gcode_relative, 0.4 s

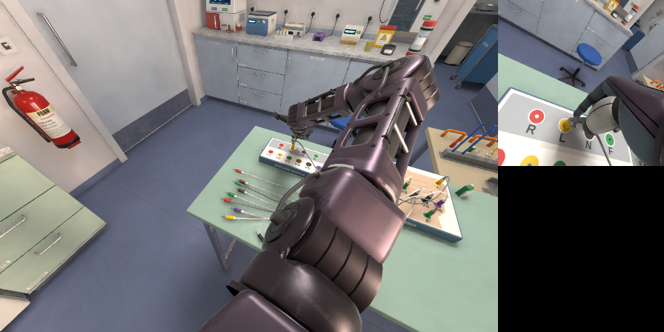R 259 -655 931, 14 -2 -99, -14 -99 0, 0, tips 12 33 104, 14 45 104, 5 36 60, -8 34 52, -18 33 47. Base. Head -56 48. Camera 93 -69 1412, 37 -56 -74, -83 -55 0

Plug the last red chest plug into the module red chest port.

G91 G1 X0.0 Y0.6 Z1.3 A0.0 B0.0 C0.0 S8.3
M100 (thumb) 0.3 -0.4 -0.1
M100 (index) -0.6 1.1 0.0
M100 (middle) 0.0 0.0 2.0
M100 (little) 0.0 0.3 1.0
